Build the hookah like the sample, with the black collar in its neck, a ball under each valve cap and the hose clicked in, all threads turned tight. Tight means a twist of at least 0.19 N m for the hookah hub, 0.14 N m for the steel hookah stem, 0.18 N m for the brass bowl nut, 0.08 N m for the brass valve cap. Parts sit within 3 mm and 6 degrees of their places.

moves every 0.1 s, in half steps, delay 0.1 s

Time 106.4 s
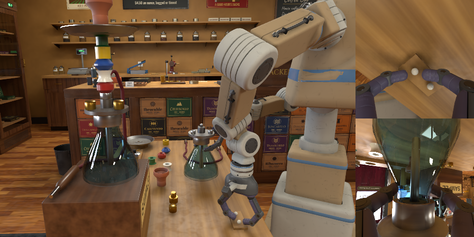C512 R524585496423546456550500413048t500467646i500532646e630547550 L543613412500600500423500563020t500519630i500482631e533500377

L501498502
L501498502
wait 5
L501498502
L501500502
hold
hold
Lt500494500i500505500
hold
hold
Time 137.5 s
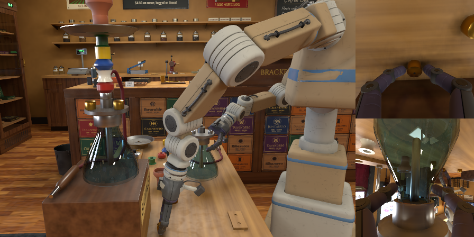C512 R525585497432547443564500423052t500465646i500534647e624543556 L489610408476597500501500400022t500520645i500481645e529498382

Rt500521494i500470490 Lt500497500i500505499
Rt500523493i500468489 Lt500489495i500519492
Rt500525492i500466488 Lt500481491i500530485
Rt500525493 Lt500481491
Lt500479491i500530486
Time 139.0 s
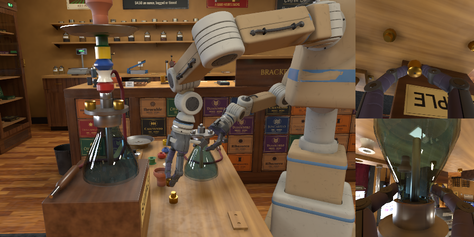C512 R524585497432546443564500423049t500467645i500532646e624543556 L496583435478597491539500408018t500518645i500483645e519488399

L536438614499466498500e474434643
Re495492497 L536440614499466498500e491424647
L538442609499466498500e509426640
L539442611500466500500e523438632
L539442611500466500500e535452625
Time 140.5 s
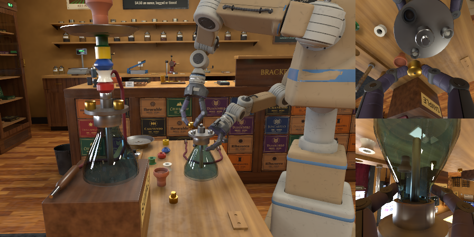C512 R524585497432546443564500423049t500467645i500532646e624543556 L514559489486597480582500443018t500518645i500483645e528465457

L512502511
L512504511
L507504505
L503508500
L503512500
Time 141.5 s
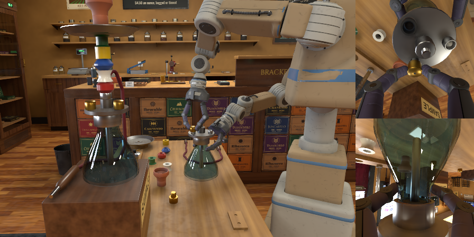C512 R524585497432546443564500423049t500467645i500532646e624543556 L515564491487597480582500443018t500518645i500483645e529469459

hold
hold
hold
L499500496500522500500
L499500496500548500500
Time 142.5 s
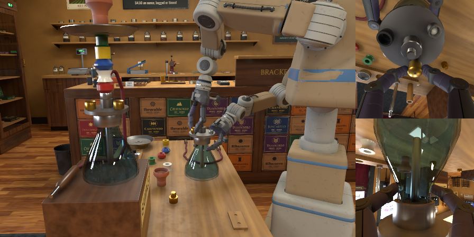C512 R525585497432546443564500423049t500467645i500532646e624543556 L516564492477597494527500404018t500518645i500484645e526463453

L498500494500582500500
L498500494500552500500
hold
L499500496498504501500
hold
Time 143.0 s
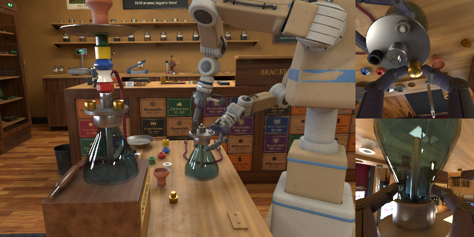C512 R525585497432546443564500423049t500467645i500532646e624543556 L516564491477597505481500402018t500518645i500483645e524462447

hold
L502498499500500500500
hold
L500498497
hold
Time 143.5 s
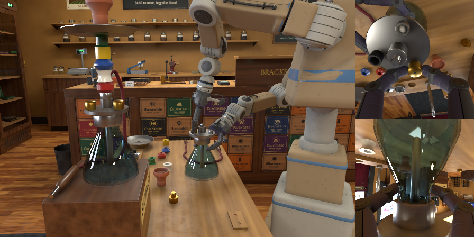C512 R525585497432547443564500424049t500467645i500532646e624543556 L516564492477597504480500402018t500518645i500484645e524462447

L502498499
hold
hold
hold
Lt500480491i500528487
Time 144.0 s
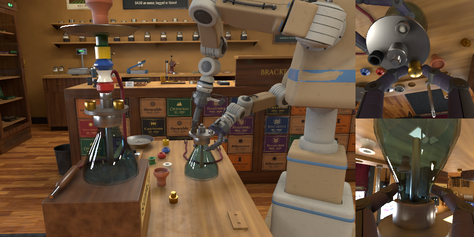C512 R525585497432547443564500424049t500467645i500532646e624543556 L516564491477597504480500402018t500518645i500484645e524462447

L502498499t500490496i500514495
L499500498t500501500i500500501
L497500497t500502500i500498500
Lt500503500i500497500
hold
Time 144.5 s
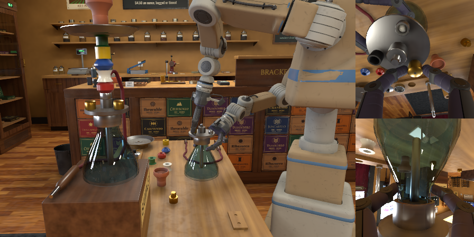C512 R525585497432546443564500424048t500467645i500532646e624543556 L516564491477597505480500402022t500520645i500481646e524462447

hold
hold
hold
hold
hold
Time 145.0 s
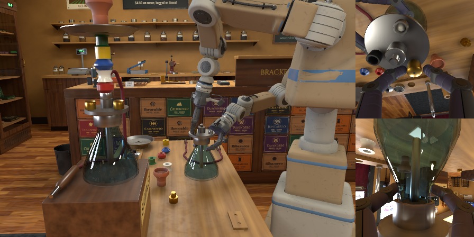C512 R525585497432546443565500424048t500467645i500532646e624543556 L516564491477597505480500402025t500522645i500480646e524462447

L503488500
L503476500
L502470499500484494500
L500474500500458487500t500501500i500499500
L498484501500430479500i500498500
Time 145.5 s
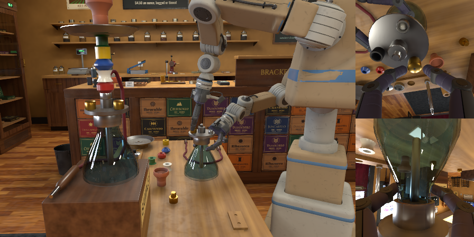C512 R525585497432546443565500424048t500467645i500532646e624543556 L516560491479598503488500401025t500522645i500480646e524460446

L498492501502406477500
L499500498506398479500e492526497
L500506497510402481500t500501501i500499501
L500506497508428485500
L500502497505466493500
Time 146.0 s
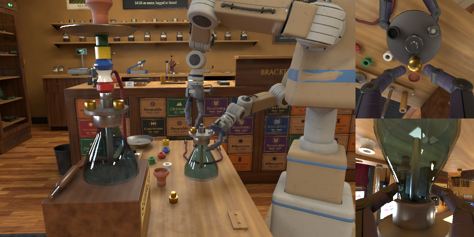C512 R525585497432546443565500424048t500467645i500532646e624543556 L515560491499600499564500423029t500523646i500478646e521467443

R503502500
hold
Lt500498500i500502500
L503498500t500494500i500506500
L506500500500502500500
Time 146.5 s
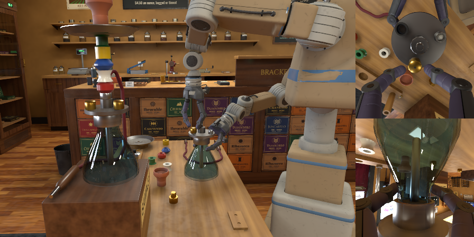C512 R525585497432547443565500424048t500467645i500532646e624543556 L515561491500600500570500428026t500522646i500479647e521467443

Lt500494500i500506500
L504500499500504500500t500494500i500506500
L503498500500504500500t500494500i500506500
L502498499500506500500t500498499i500503499
L502498499500522500500t500495497i500508496
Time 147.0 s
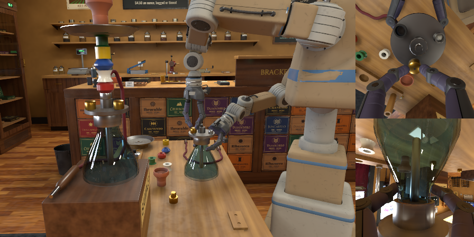C512 R525585497432547443565500424048t500467645i500532646e624543556 L516561491500600500568500426015t500516647i500484648e521467443

L502500499500546500500t500494497i500510496
L503498500500574500500t500494498e508486512
L503500500500596500500
L503500497500608500500
L503500497500610500500t500496499i500509497e509480511
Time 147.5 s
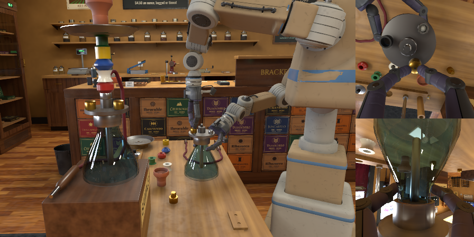C512 R525585497432547443565500424048t500467645i500532646e624543556 L516561491500600500506500400009t500512645i500487646e522464444

L503500497500612500500t500495498i500510496e506486508
L502500499500614500500t500495498i500512495
L502500499500612500500e500504503
L502500499500612500500
L500500497500614500500e498508501
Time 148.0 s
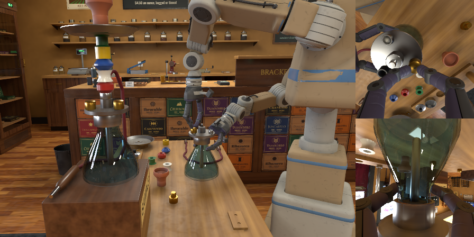C512 R525585497432547443565500424048t500467645i500532646e624543556 L516561491501600500419500441008t500511645i500486646e523461445

L500500497501614502500
L500500497500612500500e500506503
L500500497500612500500
L500500497500612500500e500504503
L500500497501610502500e497508500
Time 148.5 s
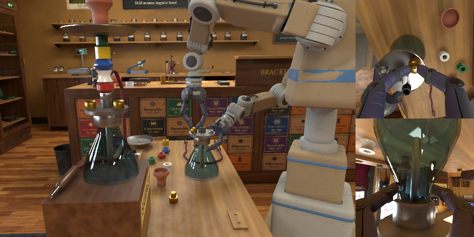C512 R525585497432547443564500424048t500467645i500532646e624543556 L516561491501600500407501537008t500511645i500486646e523461445

L500500497501614502500
L500500497500614500500e500506503
L500500497498612501500
L499500498500614500500e500506503
L499500498501614502500e498506501
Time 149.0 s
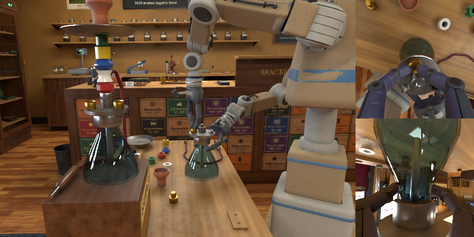C512 R525585497432547443564500424048t500467645i500532646e624543556 L516561491500600500472500596008t500512645i500487646e523461445

L500500497500612500500
L502500499500614500500e498506501
L502500499500614500500
L502500499500612500500e500506503
L502500499500616500500
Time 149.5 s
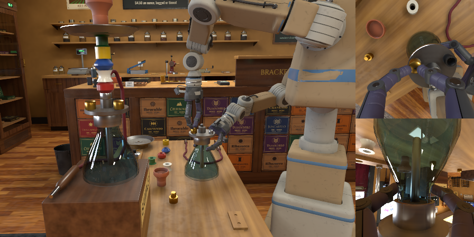C512 R525585497432547443565500424048t500467645i500532646e624543556 L516561491500600500573500569008t500512645i500487646e523461445

L502500499500610500500
L503500500500604500500
L503500497500576500500
L503500497500534500500
hold
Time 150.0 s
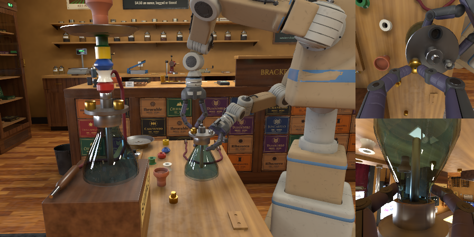C512 R525585497432547443565500424048t500467645i500532646e624543556 L516561491500600500600500502008t500512645i500487646e525458447

L503500497500500500500
L502498499500500500500
hold
hold
hold
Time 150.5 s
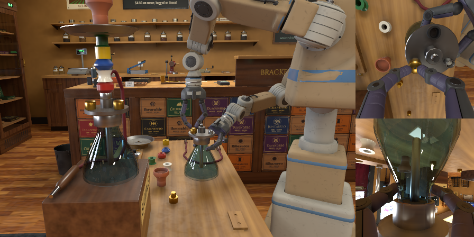C512 R525585497432547443565500424048t500467645i500532646e624543556 L516561491500600500600500502008t500512645i500487646e525458447

hold
hold
hold
hold
hold
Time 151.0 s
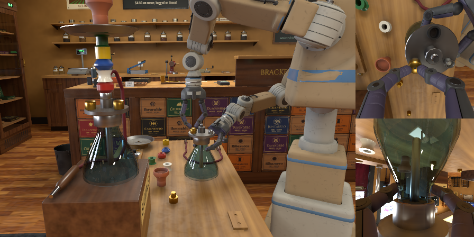C512 R525585497432547443565500424048t500467645i500532646e624543556 L515561491500600500600500502008t500512645i500487646e525458447

Lt500494498
Lt500498499i500507497
L504500499t500503500i500500499
Lt500506501i500496500
Lt500507502i500496501
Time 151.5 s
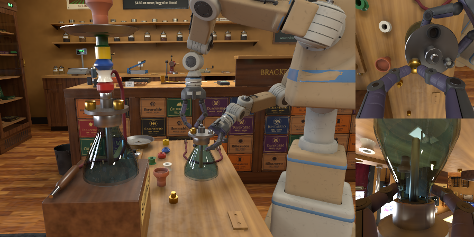C512 R525585497432547443565500424048t500467645i500532646e624543556 L516561491500600500600500502011t500513645i500486646e525458447

Lt500506502i500496501
L502496499500492500500t500502501i500496501
L502492499500466500500
L502490499500436500500i500499500
L502492499500410500500i500501500
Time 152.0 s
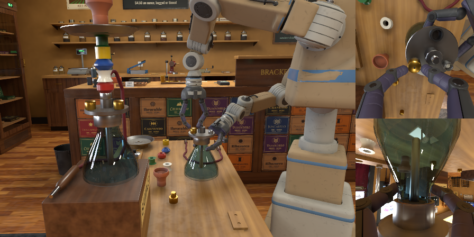C512 R525585497432547443565500424048t500467645i500532646e624543556 L516560491500600500597500525021t500518647i500481647e524459446

L503496500501394502500
L503496500501386502500
L503498500500384500500
L502498499500382500500
L502498499500382500500
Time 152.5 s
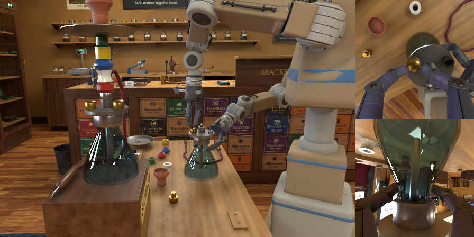C512 R525585497432547443565500424048t500467645i500532646e624543556 L516560491500600500531500595019t500518647i500482647e522465443

L503498500500384500500
L502498499500382500500
L503498497500384500500e498514501
L504498499500384500500e501504504
L503496500500382500500e504496507
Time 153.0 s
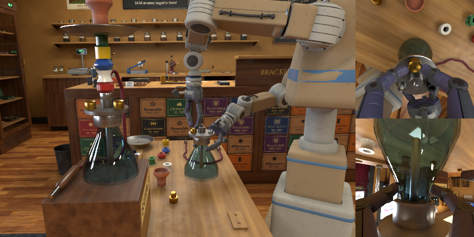C512 R525585497432547443565500424048t500467645i500532646e624543556 L516560491500600500433500575019t500518647i500482647e520469442

L503496500500382500500e502498506
L503496500500384500500e502498506
L503498500500384500500e501500504
L503498500500382500500e501504504
L502498499500384500500e501504504
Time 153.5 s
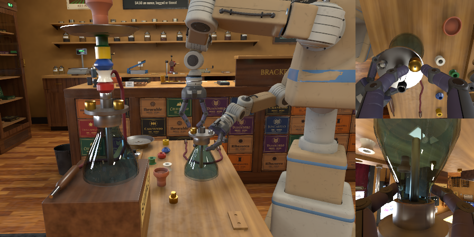C512 R525585497432547443565500424048t500467645i500532646e624543556 L516560491500600500402500480019t500518647i500482647e521468442

L502498499500382500500e501504504
L502496499500382500500e501504504
L503498500500380500500e501502504
L503498500500384500500e501500504
L503496500500384500500e500498500
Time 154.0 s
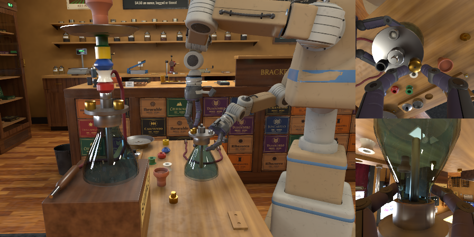C512 R525585497432547443565500424048t500467645i500532646e624543556 L516560491500600500458500409019t500518647i500482647e521469443

L502496499500382500500e499502498
L502498499500384500500e499502498
L502500499500384500500e499500498
L503502500500390500500
L503502500500408500500
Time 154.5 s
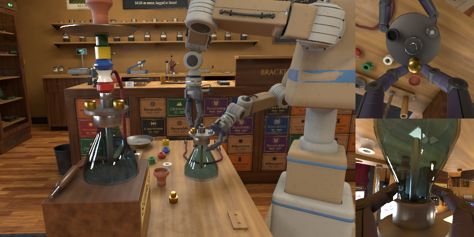C512 R525585497432547443565500424048t500467645i500532646e624543556 L516561491500600500565500424019t500518647i500482647e520469442

L502502499500448500500
hold
hold
L504498499501502502500t500496500i500503500
Lt500494500i500506500
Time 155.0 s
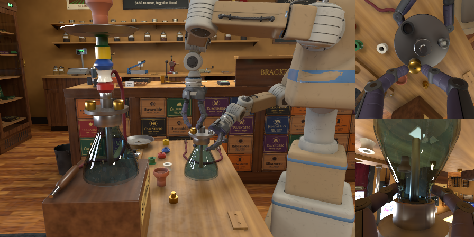C512 R525585497432547443565500424048t500467645i500532646e624543556 L516561491501600500580500441019t500518647i500482647e520471442

L503498497500502503500t500494500
L503498497498508501500t500498499i500503499
L502498499500530500500t500495497i500507496
L502500499500556500500t500495497i500509496
L502500499500584500500t500494498i500509497e504484505
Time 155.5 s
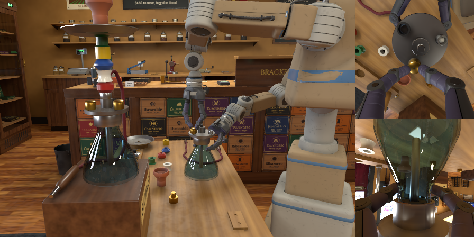C512 R525585497432547443565500424048t500467645i500532646e624543556 L516561491499600500566501425010t500512645i500486646e520470442

L504498499500604500500i500509497
L504498499500614500500t500494498i500511496
L504500499498616501500i500512495e508480512
L504500499498616501500t500494498i500513495
L504500499497618500500
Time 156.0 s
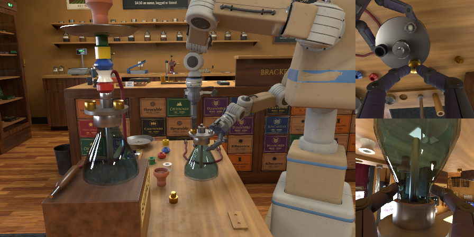C512 R525585497432547443565500424048t500467645i500532646e624543556 L516561491499600500474500403008t500511645i500486646e522465443

L503500497499614498500e510478512
L505500496499616498500e508484509
L505500496500618500500
L505500496498614501500e500504503
L503500497498616501500
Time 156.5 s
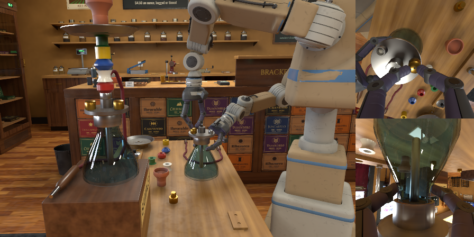C512 R525585497432547443565500424048t500467645i500532646e624543556 L516561491499600500404500471008t500511645i500486646e523461445

L502500496499616498500e498508501
Rt500525493i500467490 L502500496499616498500
L502500496500614500500e498506501
L502500496498618501500e497508500
L502500496498614501500
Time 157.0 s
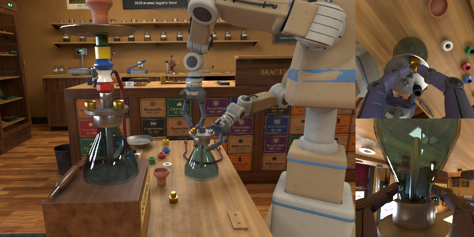C512 R525585497432547443565500424048t500467645i500532646e624543556 L516561491500600500420500560008t500512646i500487646e523461445

L502500496500614500500e501504504
L502500496500616500500
L502500496500614500500e498508501
L503500497498614501500
L503500497498616501500e498508501
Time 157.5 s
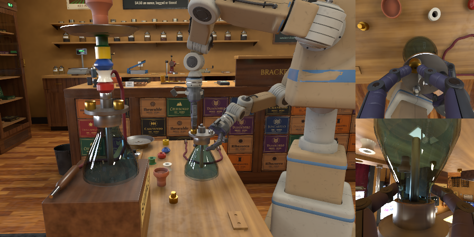C512 R525585497432547443565500424048t500467645i500533646e624543556 L516561491500600501509500600008t500512646i500487646e523461445

L503500497498616501500e498512504
L503500497499616498500
L503502497499614498500
L503500497499608498500
L505500496498598501500
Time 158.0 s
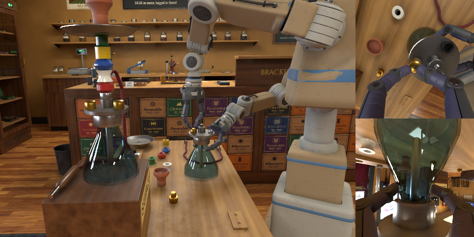C512 R525585497432547443565500424048t500467645i500533646e624543556 L516561491500600500593500536008t500511646i500487647e524460446

L503500497500562500500
L503502497500524500500
hold
hold
L502498499500500500500
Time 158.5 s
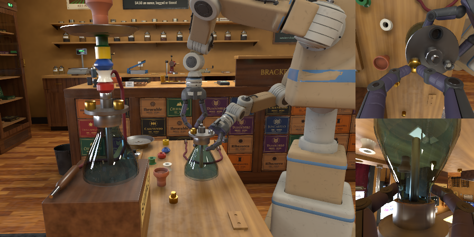C512 R525585497432547443565500424048t500467645i500533646e624543556 L516561491500600501600500509008t500511645i500486647e525458446

hold
hold
hold
L502498499500500500500
hold
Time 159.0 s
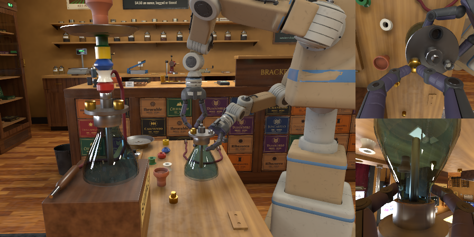C512 R525585497432547443564500424048t500467645i500533646e624543556 L516561491500600501600500509007t500510645i500486647e525458446

hold
hold
hold
L504500499t500498498i500508496
Lt500504500i500501499
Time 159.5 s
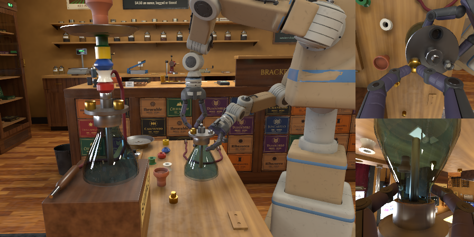C512 R524585497432547443564500424048t500467645i500533646e624543556 L516561491500600501600500509007t500510645i500486647e525458446

L504500499498500501500t500507501i500497500
Lt500508502i500496500
Li500496500
L502498499500492500500i500496500
L502492499500468500500i500499500
